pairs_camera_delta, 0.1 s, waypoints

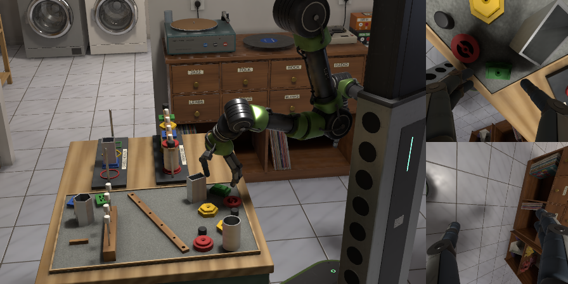R 475 -49 2279, -19 57 80, -34 -80 49, 126, tips 0 -75 146, 12 74 147, -12 74 147. L 24 106 1683, 5 88 48, -85 -21 49, 81, tips 0 50 145, 12 -48 147, -12 -49 147. Base. Camera 1717, -1 -90 -44

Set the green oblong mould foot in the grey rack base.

R: position x=-1 y=+0 z=+0 rotation rx=-0.1 ry=-0.1 rz=-0.1 index index_x=+0 index_y=+0 index_z=+0 middle middle_x=+0 middle_y=+0 middle_z=+0 | L: position x=+1 y=+6 z=+4 rotation rx=-0.2 ry=-0.3 rz=-0.3 grip=+1 thumb thumb_x=+0 thumb_y=+0 thumb_z=+0 index index_x=+0 index_y=-1 index_z=+0 middle middle_x=+0 middle_y=+0 middle_z=+0 | base forward=+0 left=+0 turn_left=+0.0
